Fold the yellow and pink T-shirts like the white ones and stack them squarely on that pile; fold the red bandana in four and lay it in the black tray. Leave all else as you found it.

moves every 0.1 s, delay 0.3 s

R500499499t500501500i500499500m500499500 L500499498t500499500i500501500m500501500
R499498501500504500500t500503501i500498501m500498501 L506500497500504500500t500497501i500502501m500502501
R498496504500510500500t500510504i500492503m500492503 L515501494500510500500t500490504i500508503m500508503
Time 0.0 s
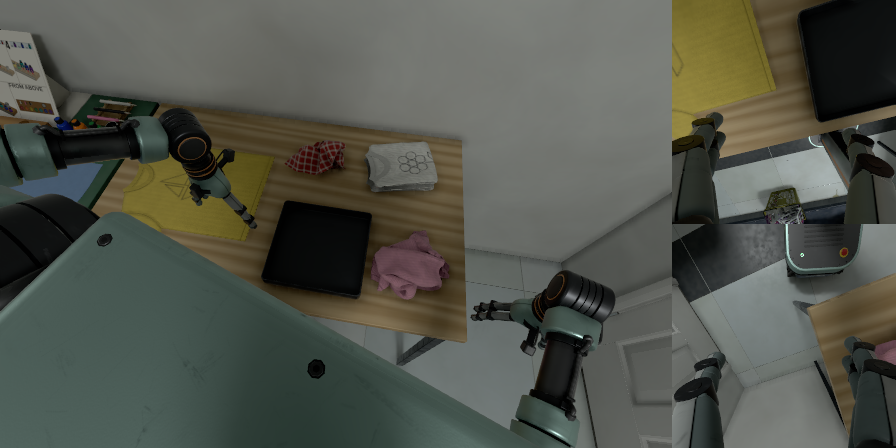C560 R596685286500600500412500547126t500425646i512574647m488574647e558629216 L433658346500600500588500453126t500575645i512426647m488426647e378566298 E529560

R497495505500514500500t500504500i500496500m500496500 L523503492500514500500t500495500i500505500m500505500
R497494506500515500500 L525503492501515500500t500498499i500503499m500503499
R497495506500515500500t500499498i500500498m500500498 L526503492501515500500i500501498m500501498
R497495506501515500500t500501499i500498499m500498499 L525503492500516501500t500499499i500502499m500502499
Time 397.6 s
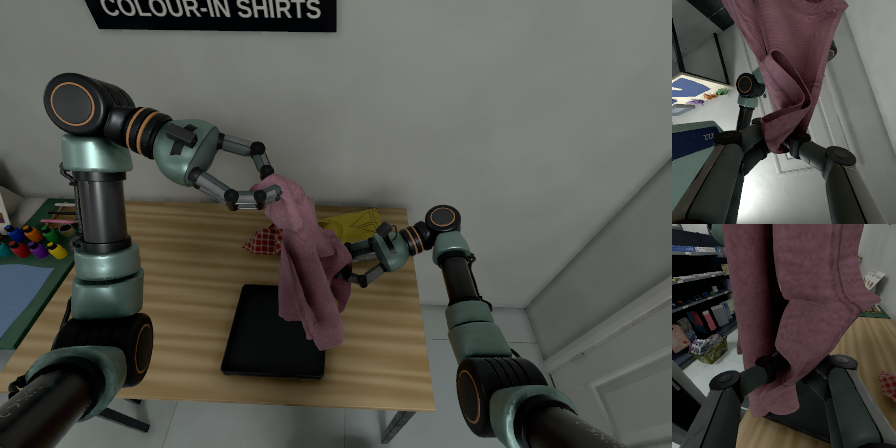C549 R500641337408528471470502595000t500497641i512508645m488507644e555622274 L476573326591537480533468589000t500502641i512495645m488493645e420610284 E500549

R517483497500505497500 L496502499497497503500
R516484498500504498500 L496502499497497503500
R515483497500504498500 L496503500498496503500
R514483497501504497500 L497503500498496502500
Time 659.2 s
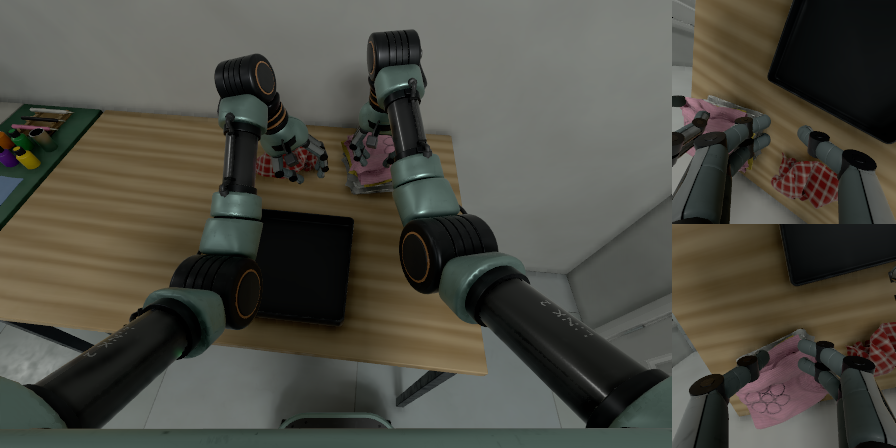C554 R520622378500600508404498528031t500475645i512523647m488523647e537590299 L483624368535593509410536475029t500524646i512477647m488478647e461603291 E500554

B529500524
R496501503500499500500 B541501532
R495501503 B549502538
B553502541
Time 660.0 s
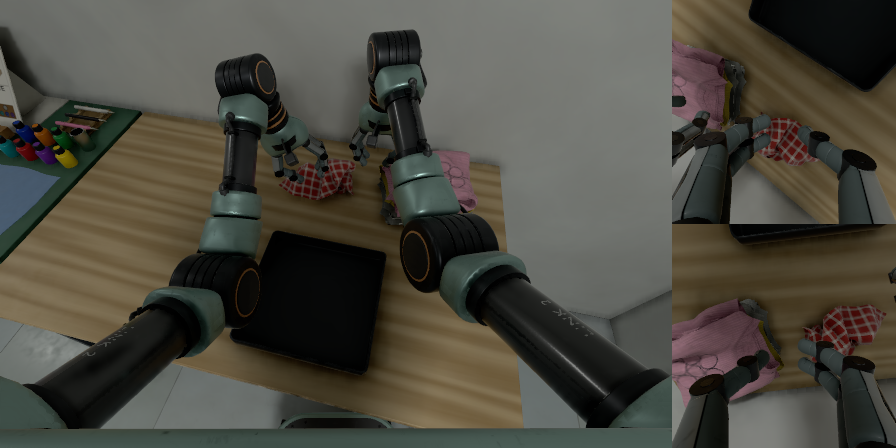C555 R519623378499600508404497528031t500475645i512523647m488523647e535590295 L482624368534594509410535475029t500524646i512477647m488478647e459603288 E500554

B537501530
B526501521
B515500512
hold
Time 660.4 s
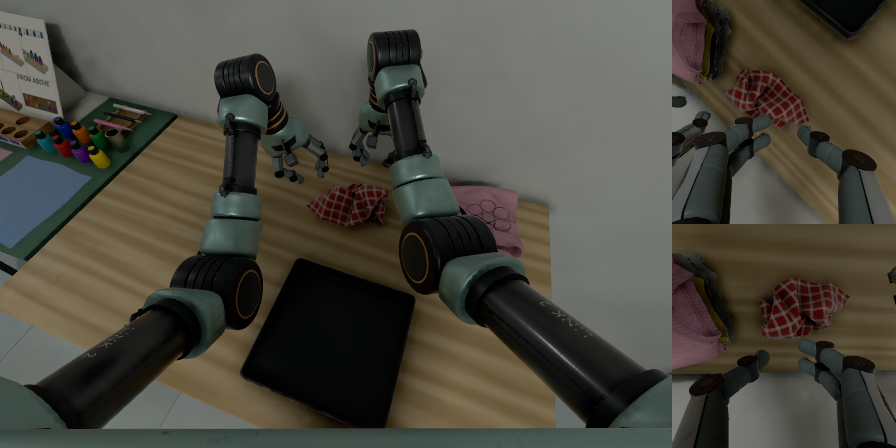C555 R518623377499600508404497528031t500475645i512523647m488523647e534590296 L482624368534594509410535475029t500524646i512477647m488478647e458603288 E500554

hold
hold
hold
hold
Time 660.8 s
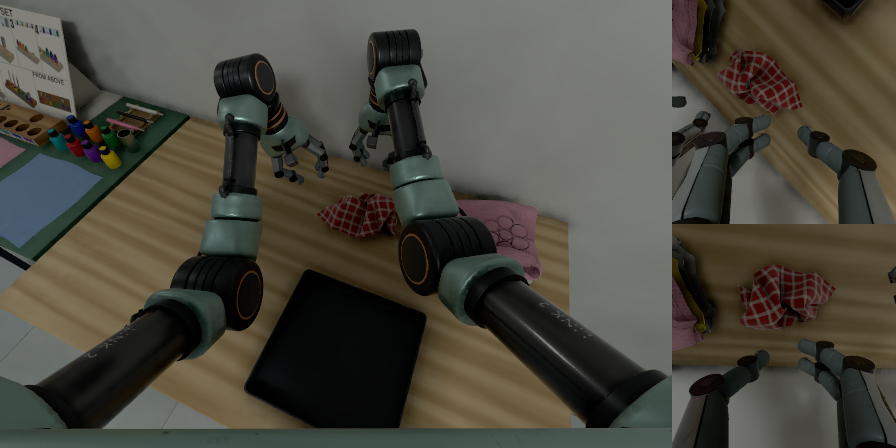C555 R519622377499600508404497528031t500475645i512523647m488523647e533591298 L483624367534594509410535475029t500524646i512477647m488478647e458603290 E500554

hold
hold
hold
hold
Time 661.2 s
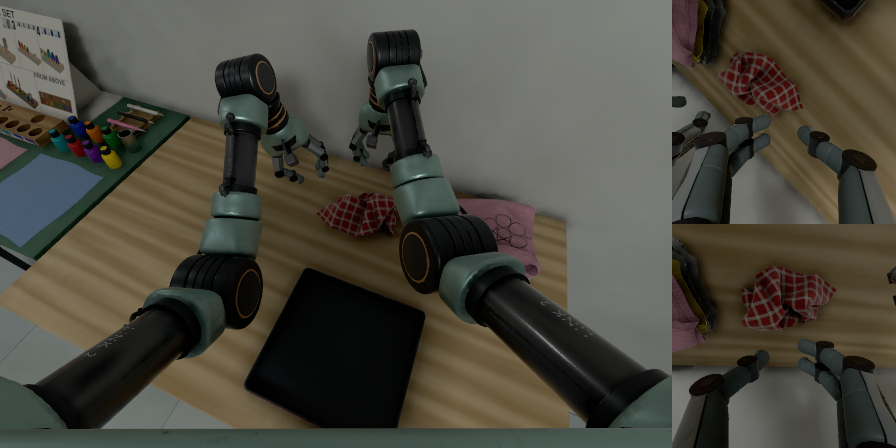C555 R519623378499600508404497528031t500475645i512523647m488523647e533590299 L483624368534594509410535475029t500524646i512477647m488478647e458603291 E500554

hold
L503514502496499505500t500499500i500501500
L506528504492498509500m500501500
L508534504490499511500
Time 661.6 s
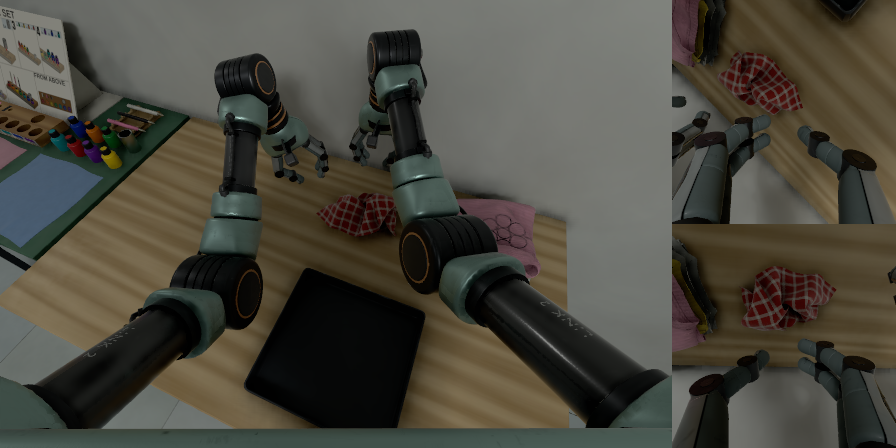C554 R519622378499600508404497528031t500475645i512523647m488523647e533591299 L482624368534594509410535475029t500524646i512477647m488478647e457603291 E500554

L507532504492500511500t500498499i500502499m500502499
L506530504494500511500t500499500i500501500
L505527503495501510500t500498500i500501500
L504524502497501509500t500499500i500501500m500501500
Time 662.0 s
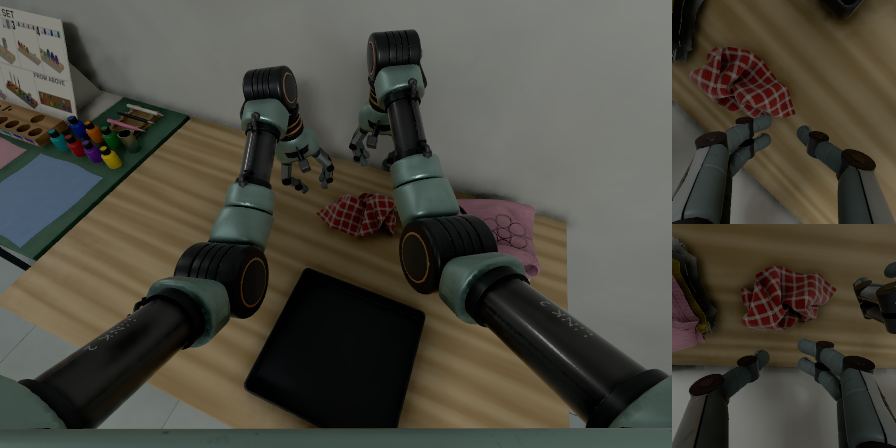C554 R519622378499600508404497528031t500475645i512523647m488523647e533591299 L484635370522597499407521471027t500523646i512478647m488478647e460599293 E500554

L504523501498501507500
L503520500499501504500
L502517499500501503500
L501515499
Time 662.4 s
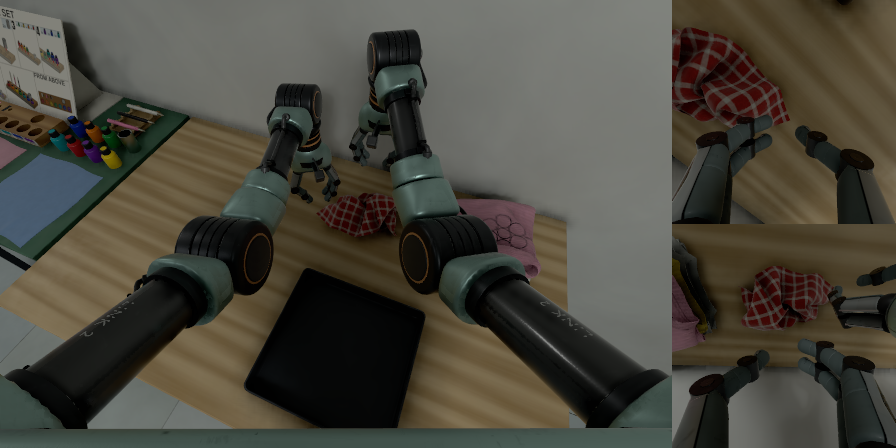C554 R519622378499600508404497528031t500475645i512523647m488523647e533591299 L486647371509599491404506471024t500521646i512479647m488480646e462591298 E500554

L501514499502500500500
L501513499
L501512497503500500500
L500508498
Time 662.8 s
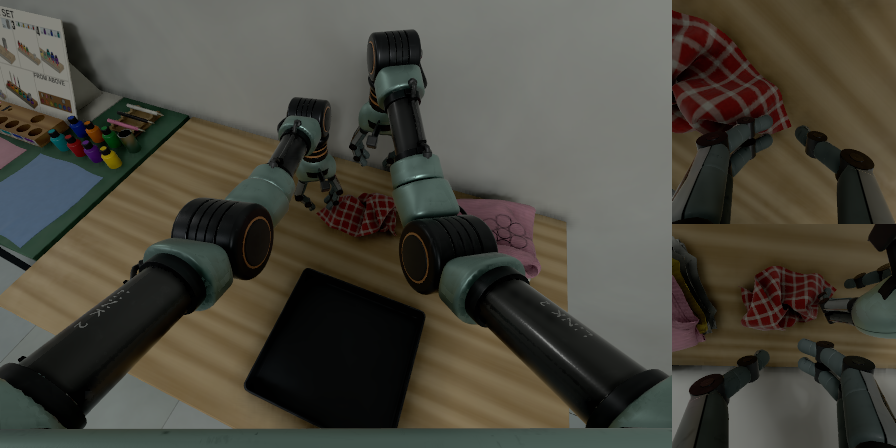C554 R519622378499600508404497528031t500475645i512523647m488523647e533591299 L487654372505599491404502472024t500521645i512480647m488480646e463585301 E500554

L500507497502500500500
L499502499
hold
hold
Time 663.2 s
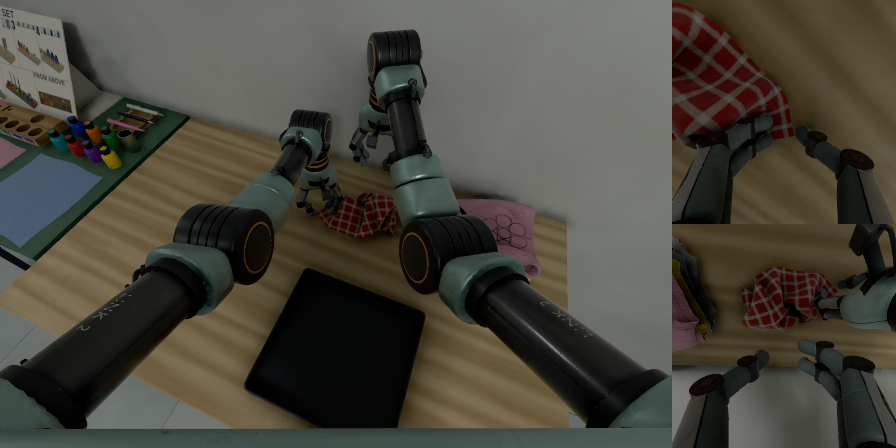C554 R519622378499600508404497528031t500475645i512523647m488523647e533591299 L488660372505600494404503472024t500521645i512480647m488480646e463587300 E500554

L500499497
hold
hold
L499499496
L499499495
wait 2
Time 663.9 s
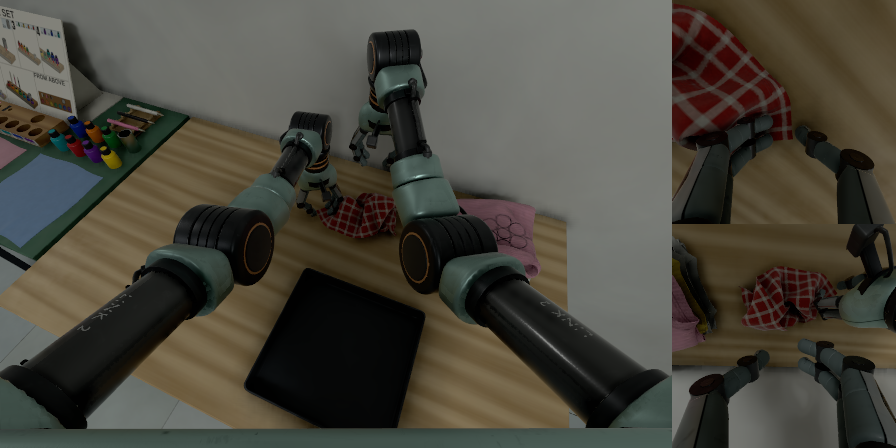C554 R519622378499600508404497528031t500475645i512523647m488523647e533591299 L488660372505600494404503472024t500521645i512480647m488480646e463587300 E500554

hold
Lt500499500i500501500m500501500
Lt500495498i500504499m500504499
Lt500489496i500509497m500508497
Lt500482493i500514495m500513495
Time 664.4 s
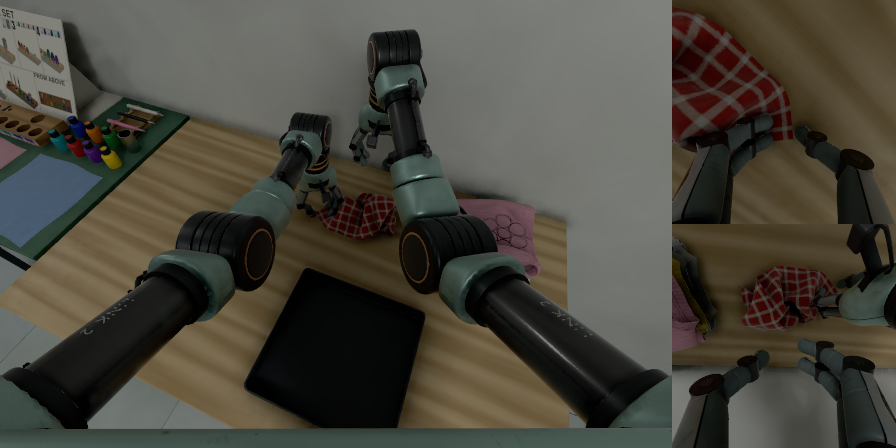C554 R519622378499600508404497528031t500475645i512523647m488523647e533591299 L487660372505600494404503472023t500521645i512480647m488480646e463589299 E500554

Lt500483493i500514495m500513495
Lt500505503i500497502m500496502
Lt500506504i500497503m500496503
Lt500512506i500492504m500493504
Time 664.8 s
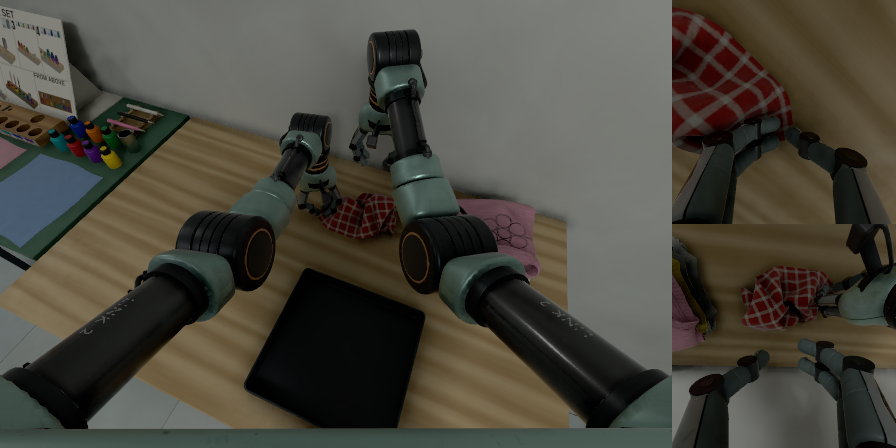C554 R519622378499600508404497528031t500475645i512523647m488523647e533591299 L488661371505600494404503472000t500507640i512490643m488490643e463589299 E500554

Lt500505503i500497502m500496502
Lt500498500i500502500m500501500
Lt500501500i500500501m500499500
Lt500494498i500505498m500505499
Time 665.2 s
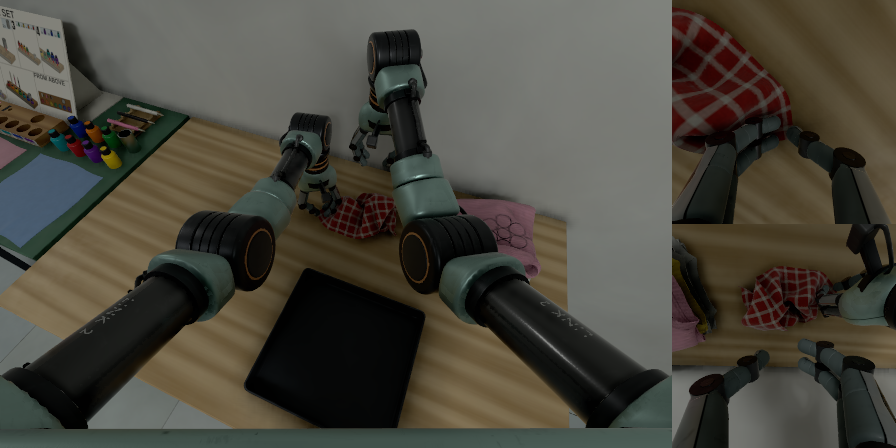C554 R519622378499600508404497528031t500475645i512523647m488523647e533591299 L488661372505600494404503472006t500511644i512488646m488487645e463589299 E500554

Lt500488495i500509496m500510497
Lt500501501i500501500m500499501
Lt500498500i500503500m500502500
Lt500507503i500495502m500497502
Lt500503501i500498501
Lt500498500i500501500m500502500
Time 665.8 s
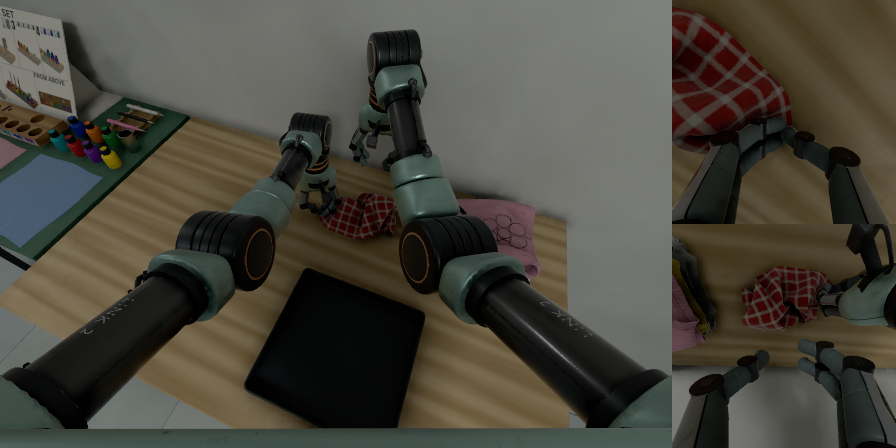C554 R519622378499600508404497528031t500475645i512523647m488523647e533591299 L487661372505600494404503472000t500506642i512493644m488492644e463589299 E500554

L500499498t500497501i500503501m500504501
hold
Lt500497501i500503501m500504501
Lt500496500i500505500m500505500
Lt500495500i500505500m500505500
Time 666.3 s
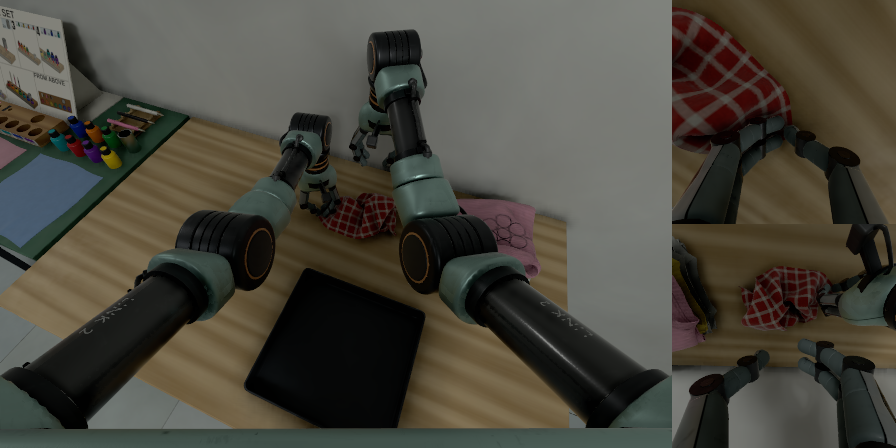C554 R519622378499600508404497528031t500475645i512523647m488523647e533591299 L488661372505600494404503472000t500508644i512492646m488491646e463589299 E500554

Lt500495500i500506500m500505500
Lt500491496i500508497m500507497
Lt500480488i500517491m500515492
Lt500472481i500523486m500522487
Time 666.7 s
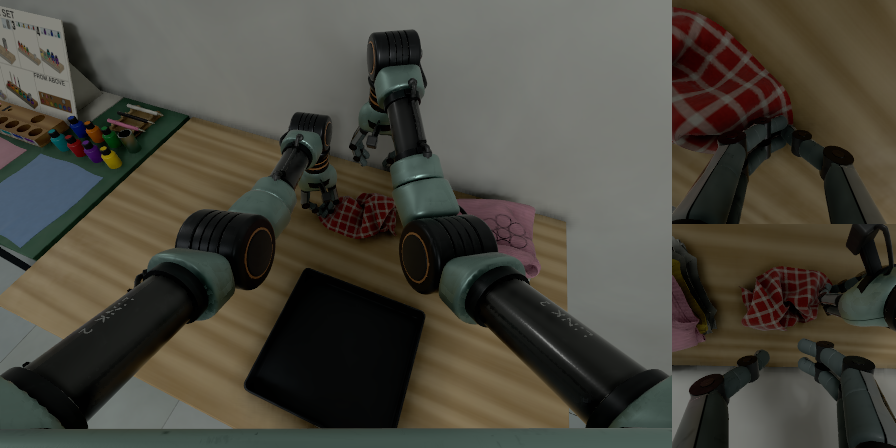C554 R518622378499600508404497528031t500475645i512523647m488523647e533591299 L488660372505600495404503472000t500506646i512495647m488496647e463589299 E500554

Lt500474483i500522487
Lm500520489
Lt500478485i500519489
hold
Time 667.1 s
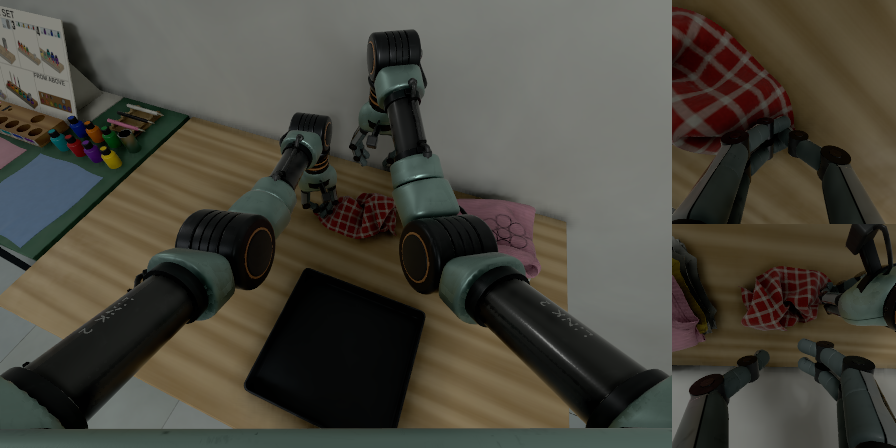C554 R519622378499600508404497528031t500475645i512523647m488523647e533590299 L488661372505600494404503472000t500501644i512499646m488499646e463588299 E500554

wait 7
L499493498
L498488498499500500500
L499486498498500500500
L499486498
L498486497499500500500
L498486497499500499500t500505502i500496501m500495501
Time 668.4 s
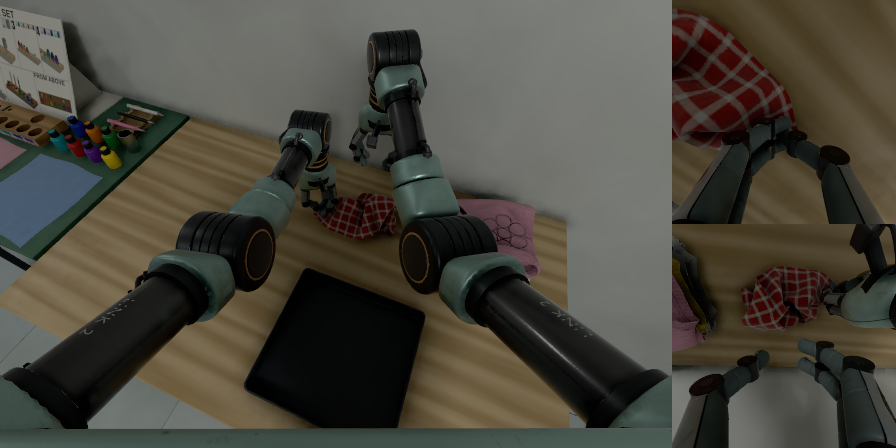C554 R519622378499600508404497528031t500475645i512523647m488523647e533591299 L487659372505600494404503472000t500500644i512500646m488501645e463589299 E500554

L499486497498500499500
L499486498m500496501
L499491498t500499499i500502498m500501499
Lt500498499i500503498m500503499
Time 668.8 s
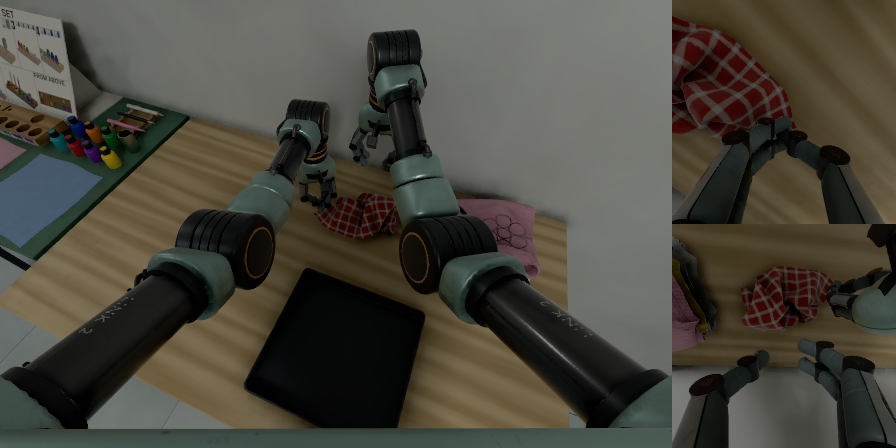C554 R519622378499600508404497528031t500475645i512523647m488523647e533591299 L487653371505600492404503472000t500501644i512499646m488500646e463588299 E500554

Lt500500499i500502499m500501499
Lt500502500i500499500m500499500
hold
Lt500501500i500501500
